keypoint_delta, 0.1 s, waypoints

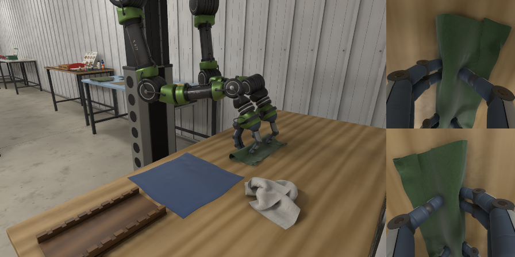R 203 395 856, -1 100 1, -73 -1 69, 25, tips 0 -20 144, 12 22 146, -12 21 145. L 292 394 950, 0 100 1, 72 1 -69, 25, tips 0 21 144, 12 -21 146, -12 -20 146. Base. Camera 1279, 0 34 94, 100 1 0

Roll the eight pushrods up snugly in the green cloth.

R500491500493500507510501491t500507498i500493498m500495499 L499492501493499506512500488t500492498i500507499m500506499 B500501500
